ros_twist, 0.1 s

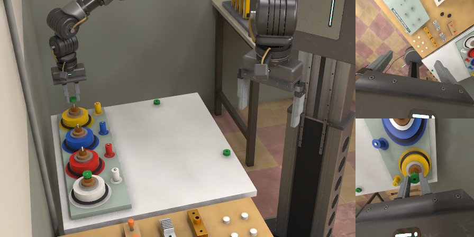R 413 -704 122, 0 0 -100, 79 -61 0, 24. L 603 142 467, 0 0 -100, 0 -100 0, 110. Base. Camera 1431 542 1041, -66 -51 -54, -60 80 -3

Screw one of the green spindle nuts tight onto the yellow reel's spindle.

right_twist: {linear: {x: -0.003, y: -0.004, z: -0.023}, angular: {x: 0.00, y: 0.00, z: 0.00}}
right_gripper: {position: 0.012}
left_twist: {linear: {x: 0.000, y: 0.000, z: 0.000}, angular: {x: 0.00, y: 0.00, z: 0.00}}
left_gripper: {position: 0.110}
cmd_vel: {linear: {x: 0.000, y: 0.000}, angular: {z: 0.00}}
